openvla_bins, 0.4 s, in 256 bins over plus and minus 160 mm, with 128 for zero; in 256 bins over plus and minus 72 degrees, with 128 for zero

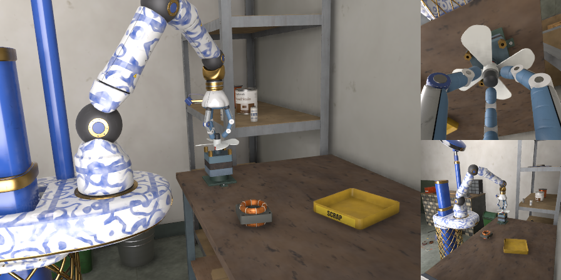R 22 -22 1272, 5 98 21, 59 -20 79, 33, tips 0 -25 147, 22 12 147, -21 12 146. Base. Camera 420, -5 -98 -21

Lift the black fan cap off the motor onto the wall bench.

128 128 128 128 128 128 46 128 132 128 124 126 128 131 126 128 128 128 128
